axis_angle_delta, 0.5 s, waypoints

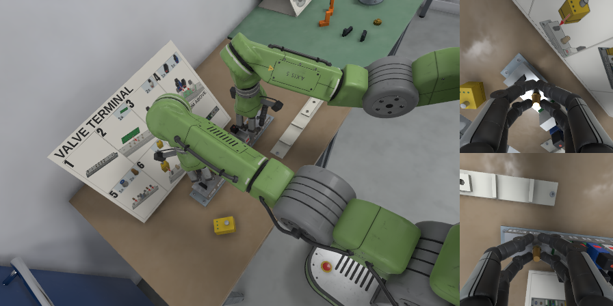R 537 10 63, 0 0 -100, -16 99 0, 4, tips 18 -10 144, 18 10 145, -18 13 147, -18 -13 147. L 564 208 63, -1 0 -100, 72 -70 -1, 0, tips 19 6 146, 18 -7 146, -18 -13 146, -18 13 146. Base. Camera 228 330 699, 42 -28 -86, -77 -61 -18

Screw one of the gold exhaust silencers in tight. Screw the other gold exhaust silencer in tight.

right position: 0.0 -0.1 -0.1; rotation: -0.01 0.04 1.00 3.5; gripper: 0.0; thumb: 0.0 0.7 -0.5; index: 0.0 -1.2 -0.8; middle: 0.0 -1.9 -1.0; ring: 0.0 2.0 -1.1
left position: -0.1 0.1 0.0; rotation: 0.06 -0.09 0.99 3.8; gripper: 0.1; thumb: 0.0 0.5 -0.1; index: 0.0 -0.4 0.0; middle: 0.0 0.0 0.0; ring: 0.0 -0.1 -0.1
base: 0.0 0.0 0.0
